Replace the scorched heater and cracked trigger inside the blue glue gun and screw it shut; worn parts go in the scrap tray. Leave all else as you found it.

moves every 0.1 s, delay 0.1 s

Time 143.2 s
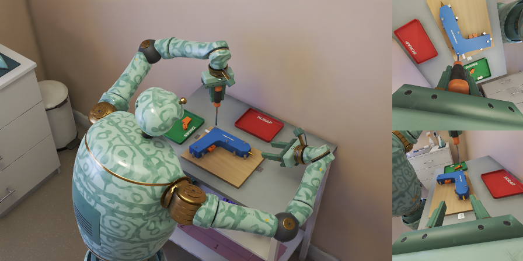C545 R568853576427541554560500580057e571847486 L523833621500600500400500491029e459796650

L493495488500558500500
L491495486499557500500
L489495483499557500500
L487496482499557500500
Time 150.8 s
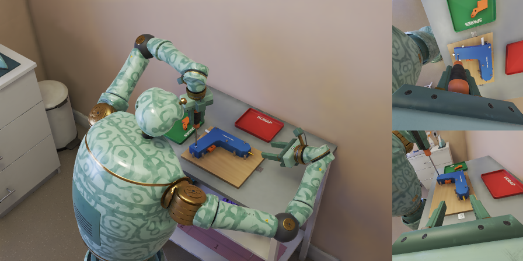C545 R568853576427541554560500580057e571848486 L503836593500600500597500523029e457790648

L497500500500559500500
L497503501500555500500
L498506501500536501500
L499507500500511500500
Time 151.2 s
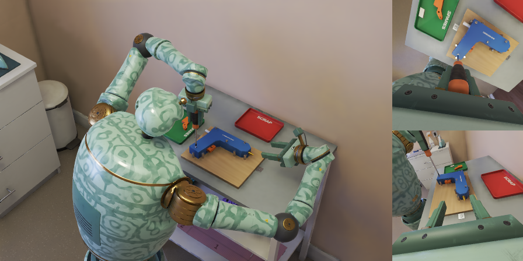C545 R567853576427541554560500580057e571848486 L503837593500600500588500452029e456789648

L500505500501478500500
L501504499501454500500
L502504500501442501500
L502504500500439501500
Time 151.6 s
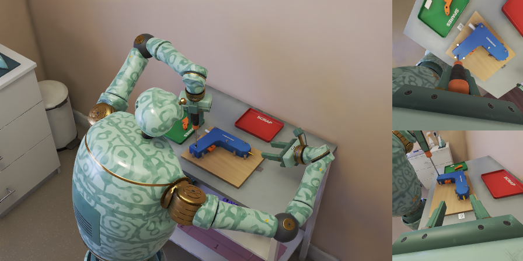C545 R567853576427541554560500580057e571848486 L503837593500600500600500502029e457790648

L502504501500439500500
L502504501501439500500
L502504502501439500500e505508502
L501504502501438500500e505510503
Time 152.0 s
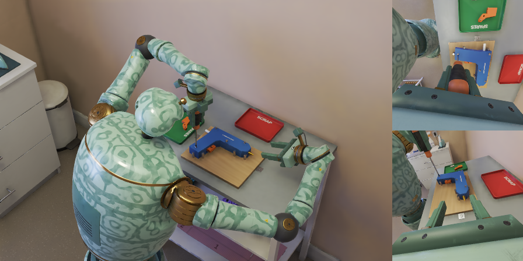C545 R567853576427541554560500580057e571847486 L504837593500600500564500577029e458792648

L500504503500438500500
L500504503500439500500
L500504503500439501500
L499504502501439501500
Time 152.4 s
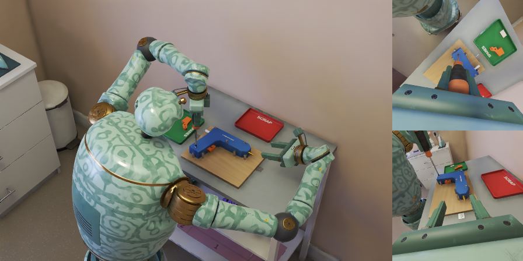C545 R567853576427541554560500580057e571847486 L504837594500600500482500598029e459795649

L499504502501439500500
L498504502501439500500
L498504502500438500500
L498504502500438500500
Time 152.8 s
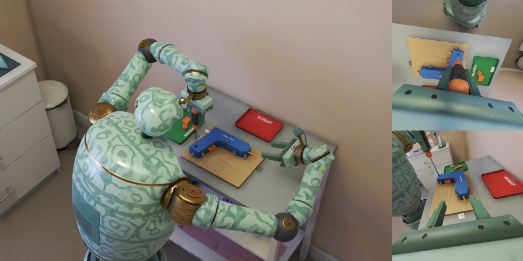C545 R567853576427541554560500580057e571847486 L504837595500600500413500550029e460797650

L498504502500439500500
L497504501500439500500e505515503
L497504500501439500500e508517502
L498504500501439500500e507514501
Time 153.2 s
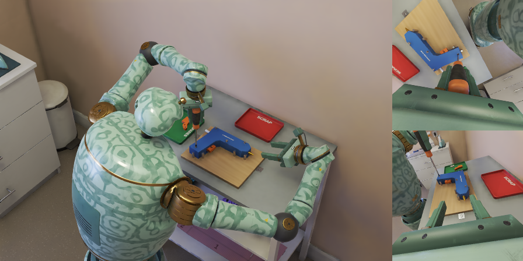C545 R567853576427541554560500580057e571847486 L503837595500600500406500467029e462802651

L498504499500439500500
L498504499500442500500
L499504499500462500500
hold
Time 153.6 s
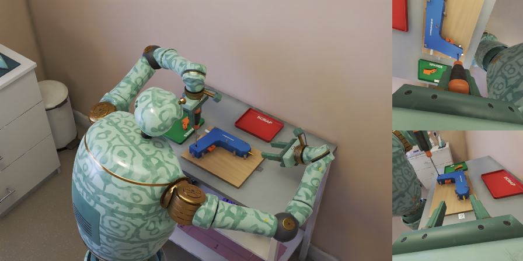C545 R567853576427541554560500580057e571847486 L502837595500600500453500412029e464806651

hold
hold
L500499500
L500494500500503500500
L500493501500523500500
